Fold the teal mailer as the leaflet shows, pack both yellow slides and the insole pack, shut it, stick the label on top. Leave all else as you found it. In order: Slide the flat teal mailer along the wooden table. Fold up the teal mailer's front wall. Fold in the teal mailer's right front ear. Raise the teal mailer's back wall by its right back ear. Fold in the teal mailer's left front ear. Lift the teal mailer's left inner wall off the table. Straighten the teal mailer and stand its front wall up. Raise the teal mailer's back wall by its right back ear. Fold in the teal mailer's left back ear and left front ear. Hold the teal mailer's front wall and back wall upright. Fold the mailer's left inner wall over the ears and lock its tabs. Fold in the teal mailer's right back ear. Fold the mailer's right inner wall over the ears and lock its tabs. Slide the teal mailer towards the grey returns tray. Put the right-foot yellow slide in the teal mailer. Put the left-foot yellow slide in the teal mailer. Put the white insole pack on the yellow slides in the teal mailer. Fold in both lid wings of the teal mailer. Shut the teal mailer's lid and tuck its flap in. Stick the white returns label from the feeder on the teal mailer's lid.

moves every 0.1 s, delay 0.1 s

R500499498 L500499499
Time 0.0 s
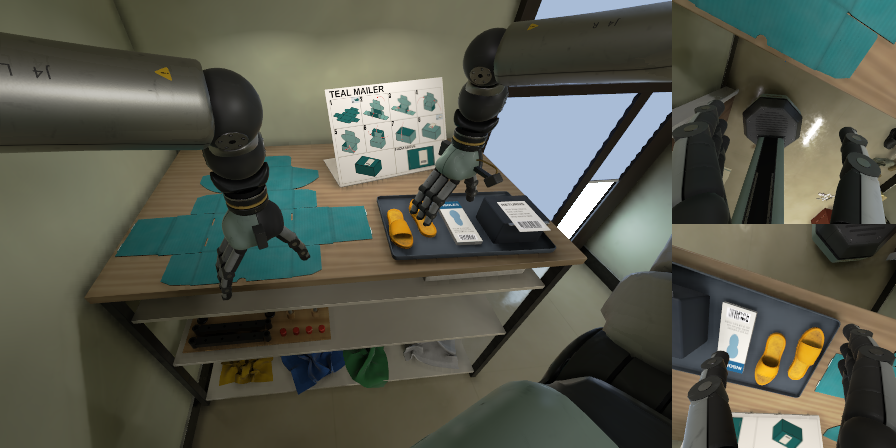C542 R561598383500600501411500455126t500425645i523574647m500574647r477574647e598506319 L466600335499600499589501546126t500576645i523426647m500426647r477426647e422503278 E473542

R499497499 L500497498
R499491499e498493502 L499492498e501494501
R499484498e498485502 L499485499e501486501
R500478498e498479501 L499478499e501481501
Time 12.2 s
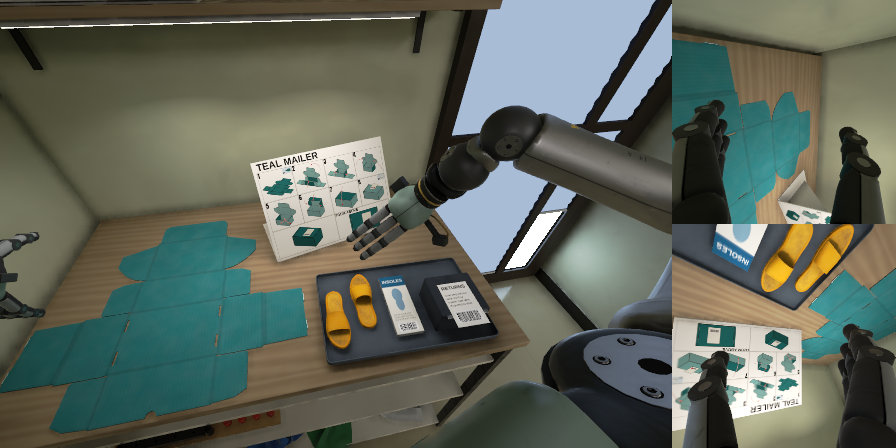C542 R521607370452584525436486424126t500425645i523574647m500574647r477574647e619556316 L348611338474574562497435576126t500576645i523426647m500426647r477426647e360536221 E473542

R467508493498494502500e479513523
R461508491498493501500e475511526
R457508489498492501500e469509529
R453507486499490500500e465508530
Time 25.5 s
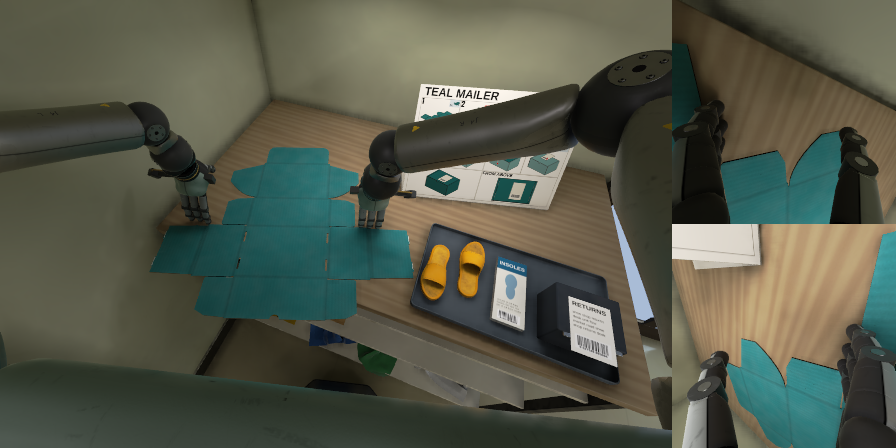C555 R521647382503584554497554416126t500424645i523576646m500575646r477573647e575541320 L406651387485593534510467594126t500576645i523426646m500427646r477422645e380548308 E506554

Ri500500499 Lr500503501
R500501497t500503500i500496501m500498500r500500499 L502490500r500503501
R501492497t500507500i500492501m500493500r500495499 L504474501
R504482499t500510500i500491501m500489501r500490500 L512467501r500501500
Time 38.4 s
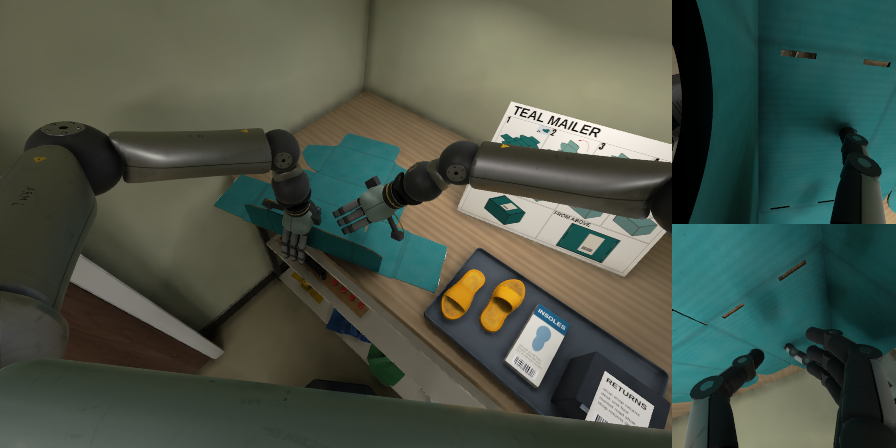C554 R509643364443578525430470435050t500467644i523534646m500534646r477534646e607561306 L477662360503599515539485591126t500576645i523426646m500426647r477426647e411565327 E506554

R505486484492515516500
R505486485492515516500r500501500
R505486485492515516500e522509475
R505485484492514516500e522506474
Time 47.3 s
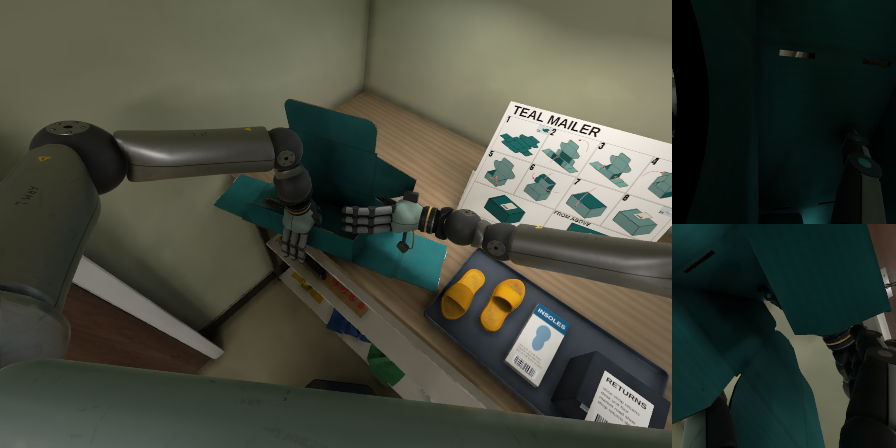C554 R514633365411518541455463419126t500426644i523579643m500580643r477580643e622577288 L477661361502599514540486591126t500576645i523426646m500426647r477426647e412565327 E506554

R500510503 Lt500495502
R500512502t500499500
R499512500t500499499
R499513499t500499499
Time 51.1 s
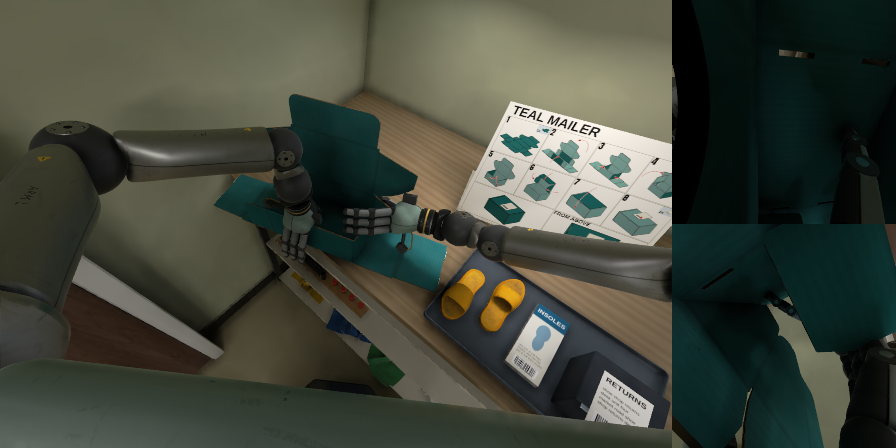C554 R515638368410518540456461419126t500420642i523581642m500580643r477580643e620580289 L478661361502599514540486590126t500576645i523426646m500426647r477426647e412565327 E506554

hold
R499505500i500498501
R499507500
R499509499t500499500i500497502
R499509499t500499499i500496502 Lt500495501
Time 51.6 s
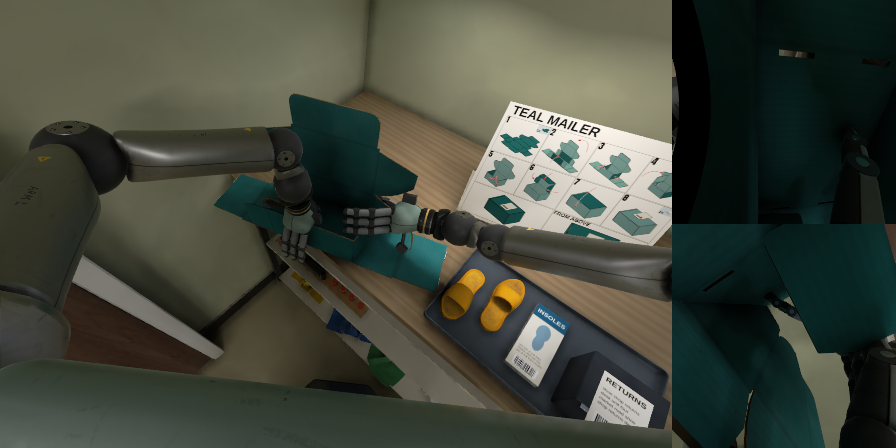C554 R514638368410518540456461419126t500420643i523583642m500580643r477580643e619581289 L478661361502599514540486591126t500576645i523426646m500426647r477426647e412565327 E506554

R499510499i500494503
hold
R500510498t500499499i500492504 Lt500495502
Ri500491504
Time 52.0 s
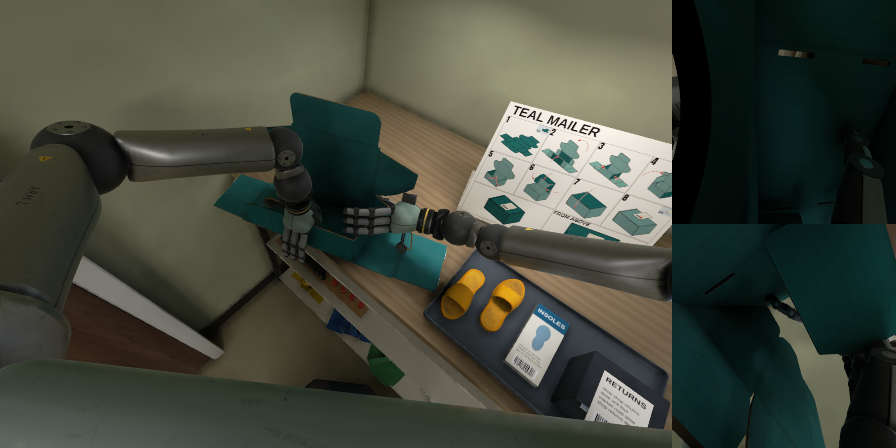C554 R514639368410518540456459420126t500420642i523584641m500580643r477580643e619581289 L478662361502599514540487591126t500576644i523426646m500426647r477426647e412565328 E506554

hold
Ri500490505
Ri500496502m500499501r500499501 Lt500495503
Rt500503502m500497502r500497502 L498505496t500497502i500499499m500498499r500499499
Rt500504502 L497487494t500501500i500495497m500495497r500495497e504484504
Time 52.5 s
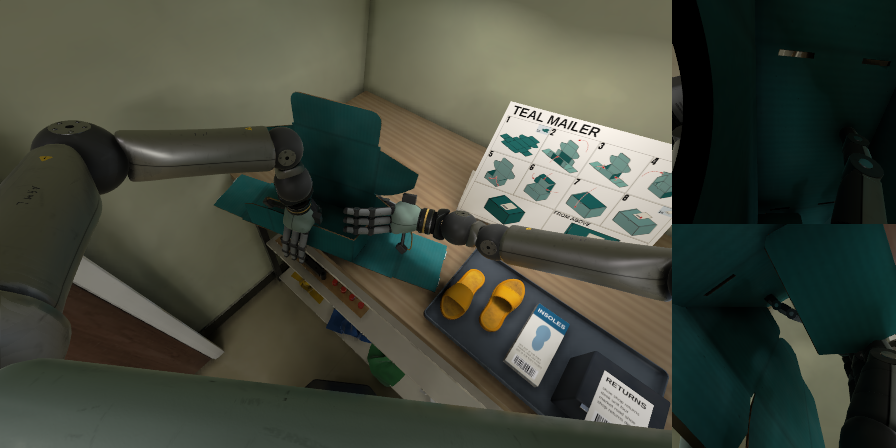C554 R514639368410518540456459420126t500419641i523583641m500580644r477580644e619581289 L477661361502599514540487591126t500576644i523426646m500426647r477426647e412565328 E506554

Rm500497501r500497501 L496466493t500506497i500492495m500491495r500492495e503460506
Rt500502501e497507499 L495450494t500511493i500489493m500489493r500489493e500446504
Ri500494503 L493448495t500515490i500488492m500488492r500488492e496449499
Rt500499500 L489453499t500515489i500488491m500488491r500487491e496456496
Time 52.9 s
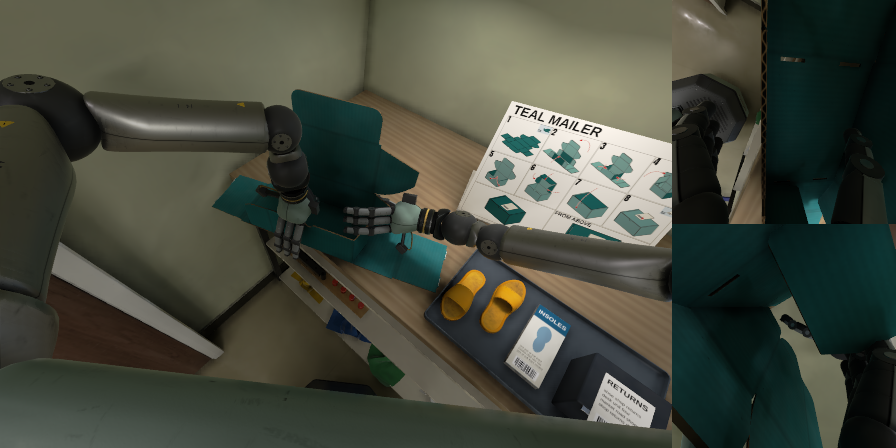C555 R514639367410518540456458420126t500422643i523584640m500576645r477576645e619581288 L476646358500599513540488591126t500582641i523417641m500417641r477418641e411551328 E506554

Ri500495503m500501500 L484459504498500499500t500514489i500488492m500488492r500488492e487468492
Rt500498500r500501500 L477470512496502494500e474483487
L468482518493504490500
Rt500499499i500495503 L460490525492504487500t500503498
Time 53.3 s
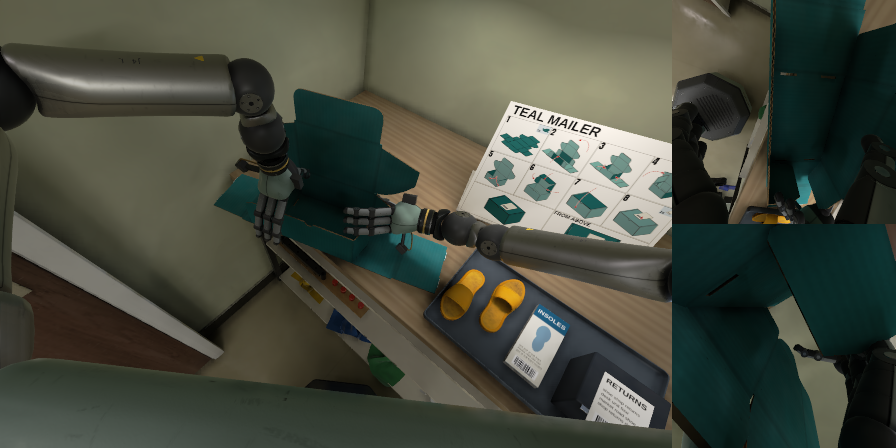C555 R514639368410518540457459420126t500420643i523585640m500577645r477577645e619581288 L468631361506599509541490591126t500596631i523405633m500405633r477405633e404537324 E506554

L456494528492504486500
L456497528493505486500
R499508496 L458497529493505486500
L460500528492504486500
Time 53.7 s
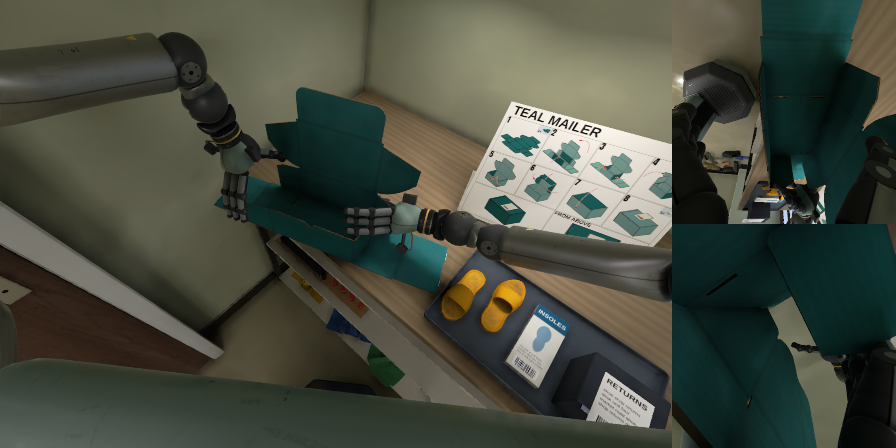C555 R515639368410518540456459420126t500420642i523586640m500577645r477577645e619581288 L451629373526596496545492589126t500598630i523405633m500404633r477404633e392539317 E506554

L466505526493504487500
L479514523496503491500
L493525519498502495500
L505536515
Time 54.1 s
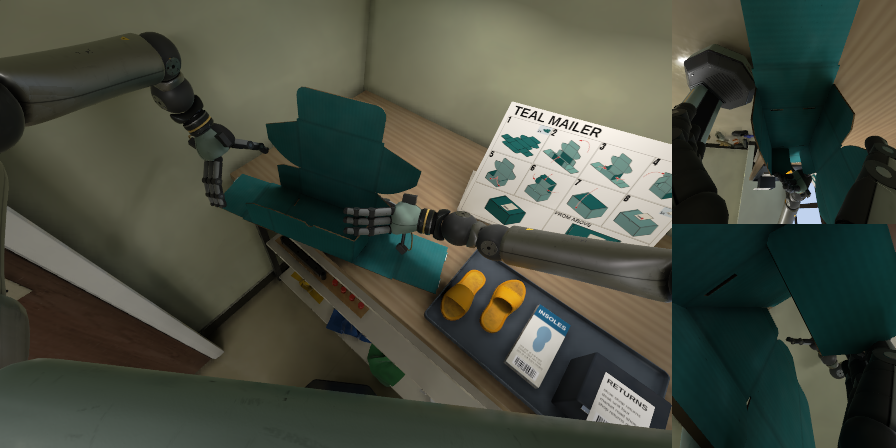C555 R515639367410518540456459420126t500420642i523586640m500577645r477577645e620581288 L439633384541590486548492587126t500598630i523405633m500404632r477404633e397543321 E506554

L511538511500500500500
L508522505
L503506501
hold
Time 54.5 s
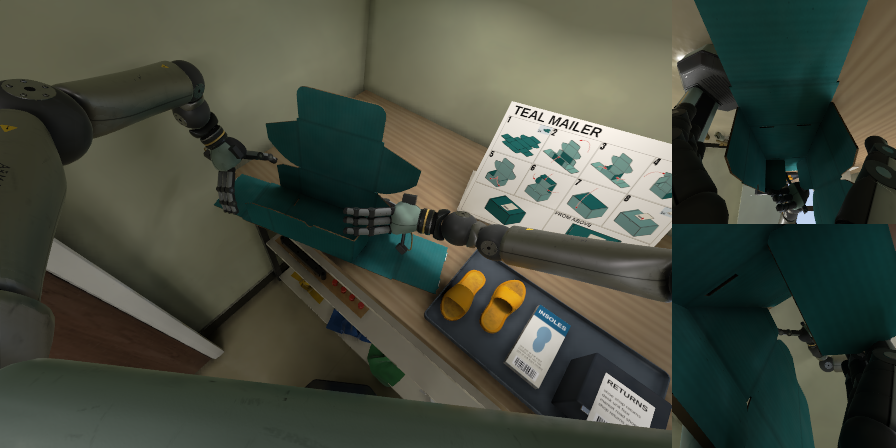C555 R514639367410518540456458420126t500419642i523586640m500577645r477577645e619581287 L442645388542589484549492587126t500598630i523405633m500404632r477404633e408551326 E506554

hold
hold
L506513498t500499501i500501500m500501500r500501500
L512525496t500497502i500502501m500502501r500502501
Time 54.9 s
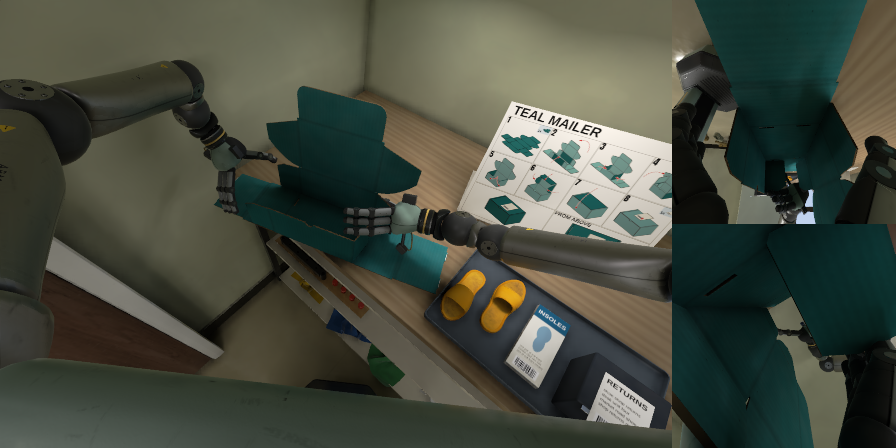C555 R515639367410518539457458420126t500419642i523586640m500577645r477577645e619581288 L442645388542590485549492587126t500598630i523405633m500404632r477404633e408551326 E506554

L513527495t500494505i500505503m500505503r500505503
L510520497501500500500t500494505i500506504m500505504r500505504
L505510498t500495504m500505504r500505504
L501502498500501500500t500494505i500505504m500506504r500501501
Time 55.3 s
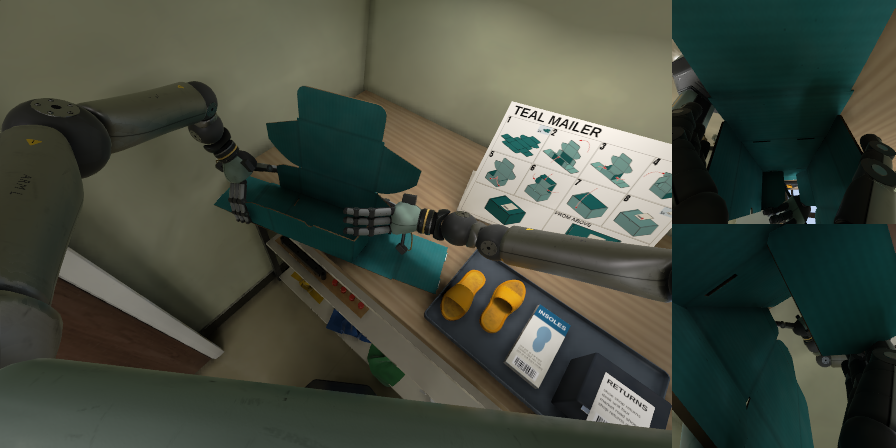C555 R515639367410518539457458420126t500419642i523586640m500577645r477577645e619581288 L446655387542590485549491587126t500594633i523410636m500408636r477409636e411557327 E506554

L500498498t500491506i500507505m500508505
L500497499501501500500t500489508i500509506m500510506
L500497499t500487508i500511507m500511507
L499497498t500487507i500512506m500512506
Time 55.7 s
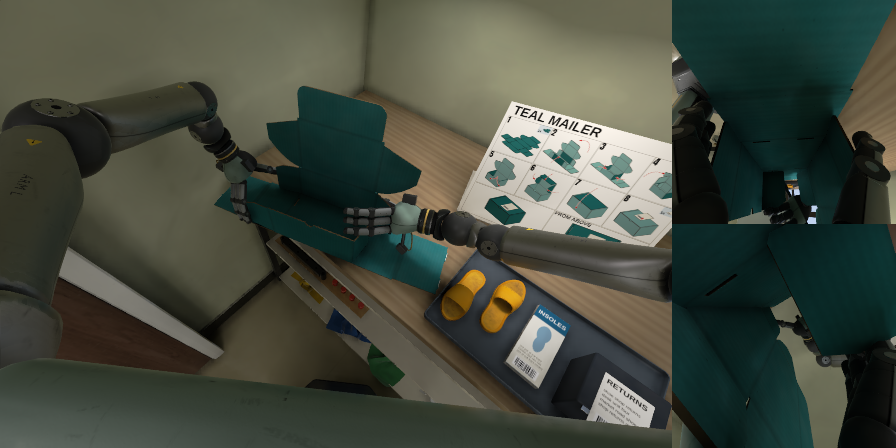C555 R515639367410518539456458420126t500419642i523586640m500577645r477577645e619581288 L446655387542590486549491586126t500587639i523418642m500417641r477409636e410558327 E506554

L500498498500502500500t500494503i500502501m500501501r500506504
L500498498t500486506i500505502m500504502r500512507
L500498498t500477508i500509503m500509503r500517509
L500497498500501500500t500474508i500512504m500512504r500515507
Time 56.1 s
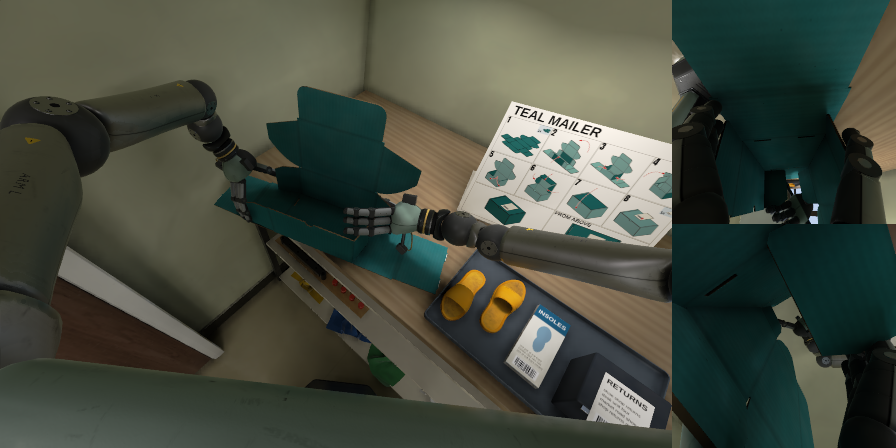C555 R515639367410518540456458420126t500419642i523586640m500577645r477577645e619581288 L446654387542590485551490586126t500576644i523425645m500423645r477416640e411557327 E506554

L500497499501501500500t500477506i500512504m500512504r500513506
L500498499501501500500t500482503i500512503m500512504r500514505
Lt500487502r500512505
L501499498500501500500t500488499i500508501m500509501r500512504
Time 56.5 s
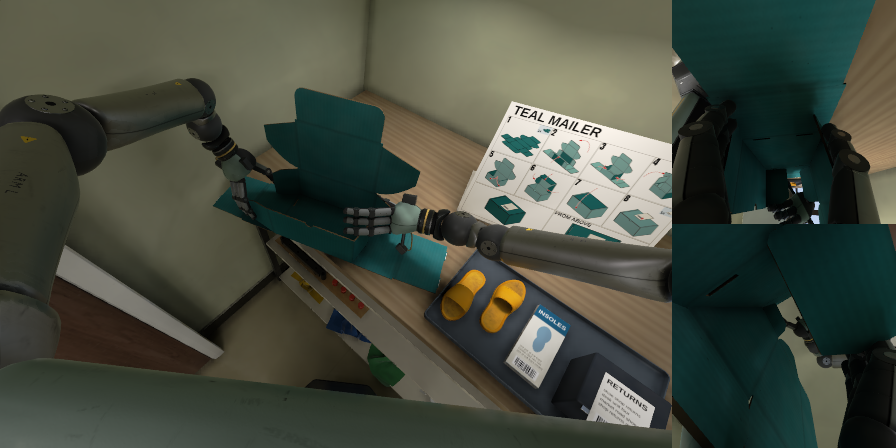C555 R515639367410518540456458420126t500419642i523586640m500577645r477577645e619581288 L446653387542590485552490585098t500554651i523439650m500438650r477430647e410556327 E506554

L501499498501501500500t500489499i500507500r500511504
L502499498501501500500t500491498m500505500
L502499498501501500500t500491497i500505499m500505499r500510502
L502500498t500491497i500505499m500505499r500510501
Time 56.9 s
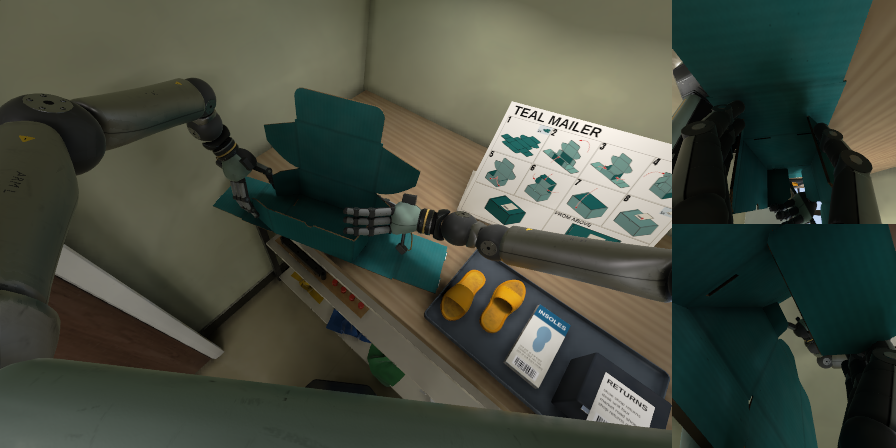C555 R515639367410518539457458420126t500419642i523586640m500577645r477577645e619581288 L447653387542590485553489584081t500545650i523447650m500446651r477438650e410556327 E506554

L502500498501501499500t500491497i500506499m500506499r500510500
Lt500491497i500507498m500506498r500511499
L502499498501501500500t500491497i500507498m500507498r500511498
L503499498501502500500t500491496i500508498m500508498r500512498
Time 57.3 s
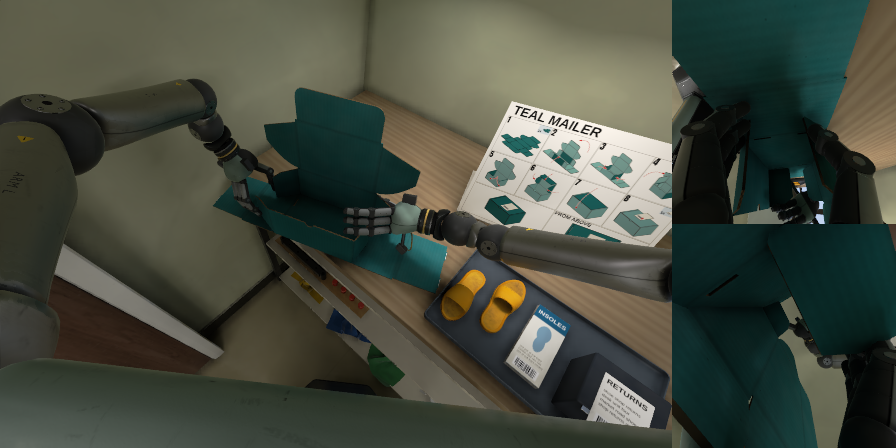C555 R515639367410518539457458420126t500419642i523586640m500577645r477577645e619581288 L447653387542590485555488583066t500537647i523455649m500454649r477446650e409556327 E506554

L503499498t500481493i500517496m500518496r500522495
L503499497500502500500t500485495i500516497m500516497r500520496
L503499497501502499500i500510498m500510498r500513498
L504499497501502499500t500511503i500498502m500498501r500505501
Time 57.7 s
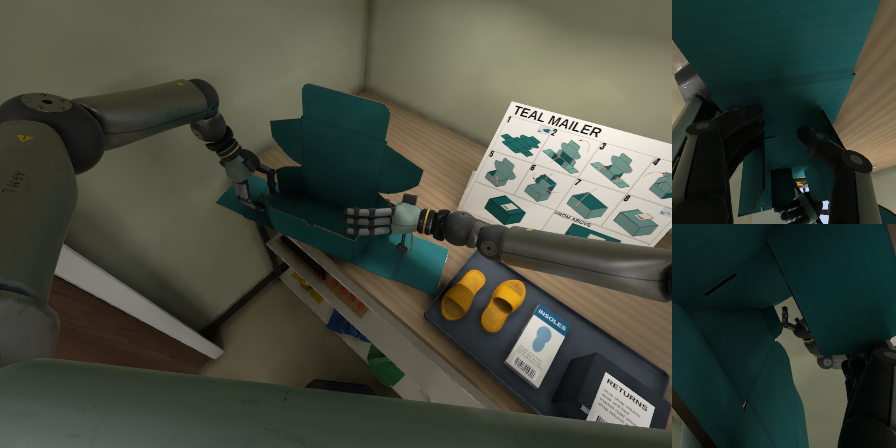C555 R515639367410518540457458420126t500419642i523586640m500577645r477577645e619581288 L449653386542590485557487581034t500522642i523471645m500470645r477465646e410556327 E506554

L505499497501502500500t500516504i500493502m500493502r500500502
L506499497501502500500t500516503m500494501r500499501
Lt500509501
hold
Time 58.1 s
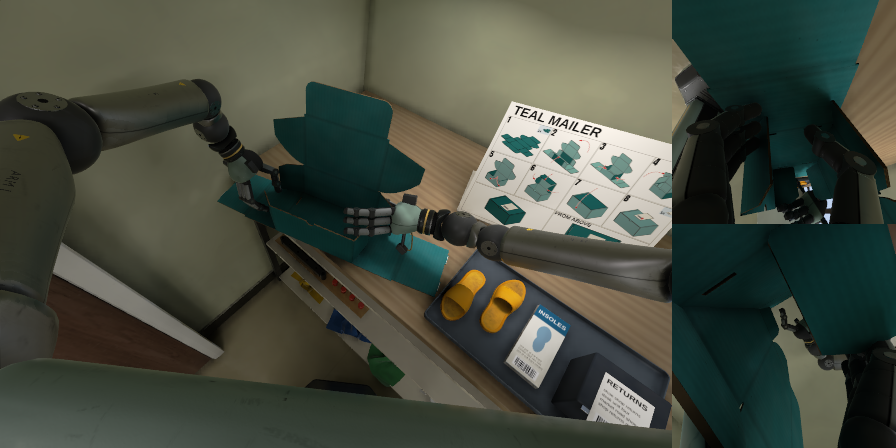C555 R515639367410518540456459420126t500419642i523586640m500577645r477577645e619581288 L451653385542590485560486579051t500534645i523466647m500465647r477464647e409555327 E506554

R500499499500500500500
L500499499r500501500
hold
R499500499 Lr500502500
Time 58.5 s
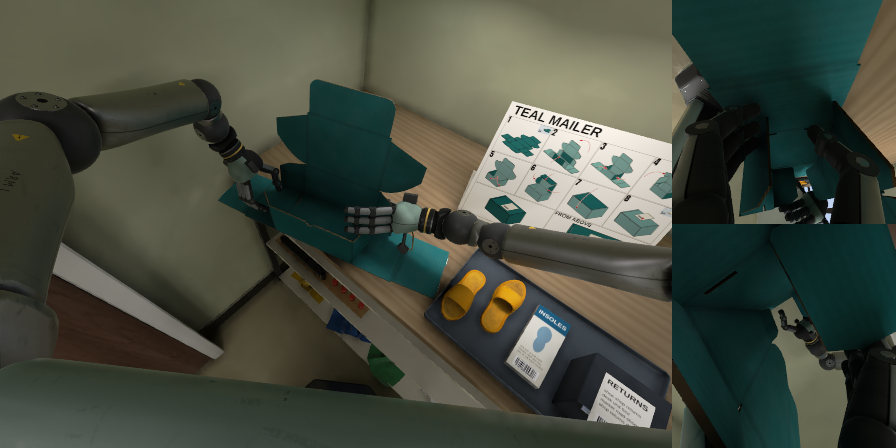C555 R515639367410519539457457421126t500419642i523582642m500577645r477577645e620580287 L451653385542590485560486579054t500537645i523465647m500465647r477463647e409555326 E506554

hold
hold
L502500497500501500500
L506500495501503499500t500499500i500501500m500501500r500501500
L510499494502503499500
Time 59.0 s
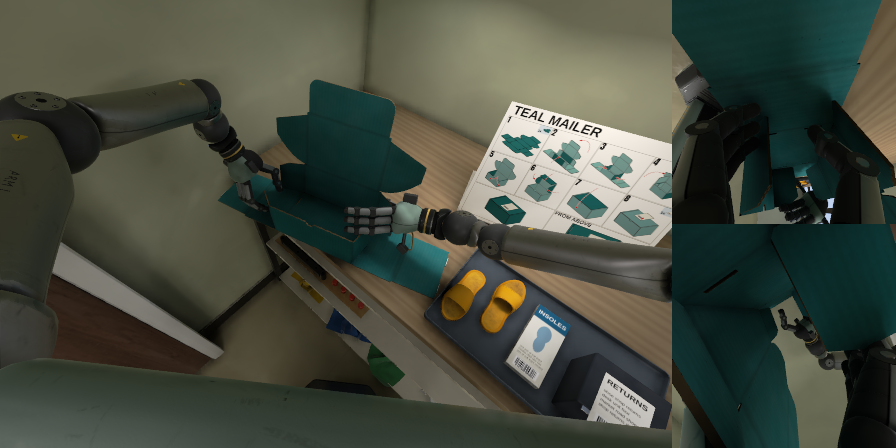C555 R515639367410519539457457421126t500419642i523582642m500577645r477577645e620581287 L451653385542590485560486579054t500537645i523465647m500465647r477464647e409555326 E506554

L511499494501502499500t500496500i500502500m500502500r500503500
L516499492501502499500m500501500r500502500
L522500489501502499500t500500499i500499500m500499500r500501500
L525500487t500504500i500497500m500498500r500499500
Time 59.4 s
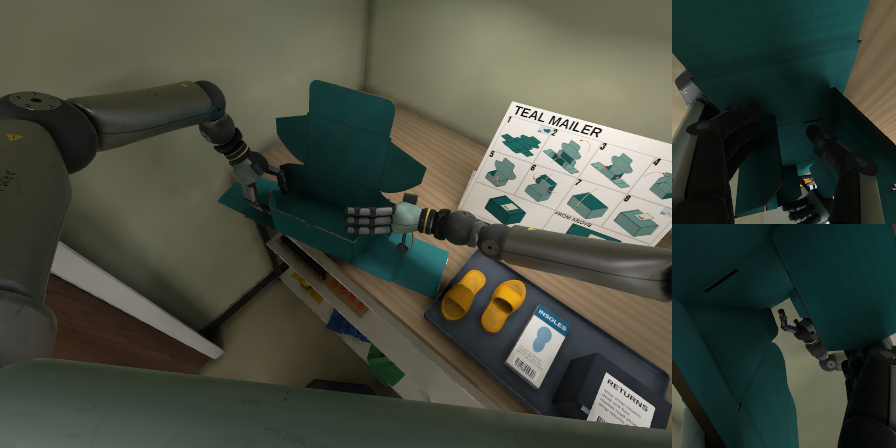C555 R515639367410519539457458421126t500419642i523582642m500577645r477577645e620581287 L456653383542589485563483576051t500535645i523466647m500466647r477464647e408555326 E506554

L525500486499498501500t500502500i500499500m500501500r500502500
L521499488499497501500t500504500i500497500m500497500r500499500
L516499491499497500500t500506500i500494500m500494500r500495500
L511499493499497500500t500509500i500491500m500491500r500490499
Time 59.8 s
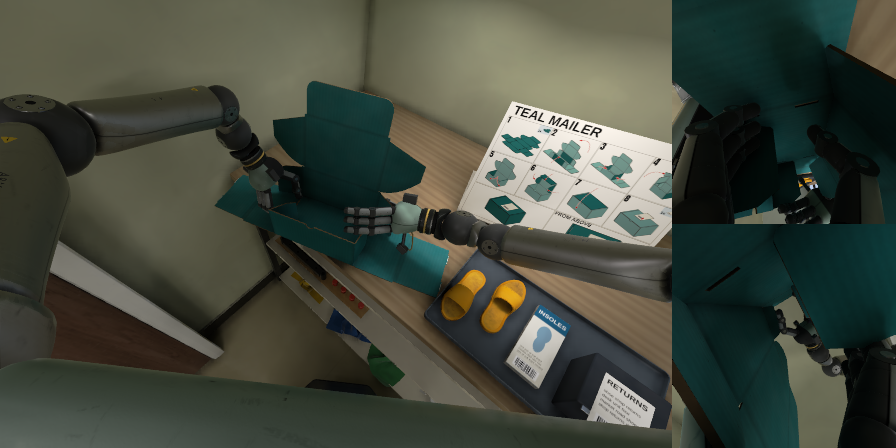C555 R515639367410519539457458420126t500419642i523582642m500577645r477577645e620581287 L466653378542590485563484576054t500537645i523465647m500465647r477464647e407556325 E506554

L509500494498497500500t500501500i500500499m500499500r500497500
L507500495498497501500t500502500i500499500m500499500r500496500
L505499496499497501500t500504500i500497500m500497500r500495500
L505499496499497500500t500508500i500492500m500493500r500490499
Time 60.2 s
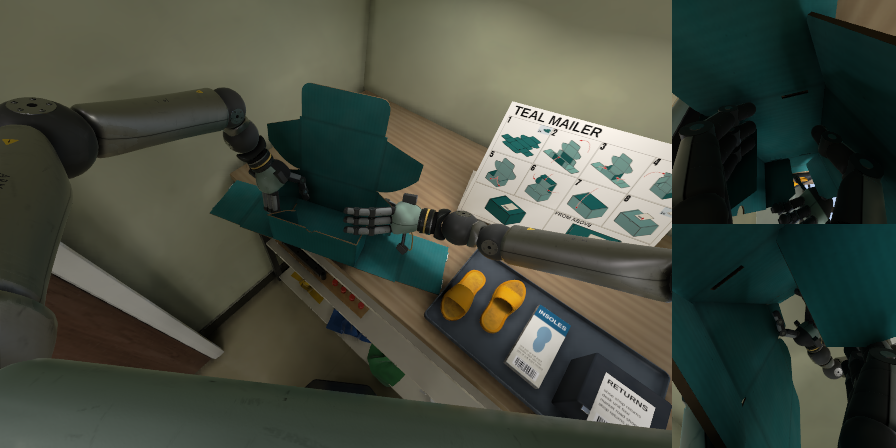C555 R515639367410519539457458420126t500419642i523582642m500577645r477577645e620581287 L470653376542589484560486579064t500541645i523461646m500460647r477458647e407557325 E506554

L504499496t500502500i500501500m500501500r500497499
L499488498500499500500t500495500i500505500m500505500r500506500
L492473501t500490500i500510500m500510500r500513501
L486459503501501500500t500490500i500505500m500505500r500513501
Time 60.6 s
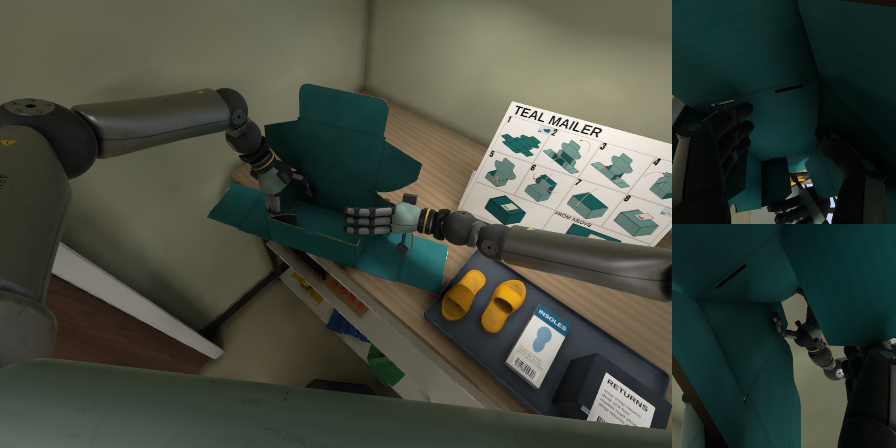C555 R515639367410519539457458420126t500419642i523582642m500577645r477577645e619581287 L471651375542589484558487581069t500545645i523458647m500458647r477454646e406556325 E506554

L484452502501503500500t500495500i500505500m500505500r500505500
L482454502501500500500t500495500i500506500m500506500r500504500
R500500499 L481463500501496500500t500493500i500510500m500510500r500506500
L480475498501489501500t500490500i500511500m500511500r500509500
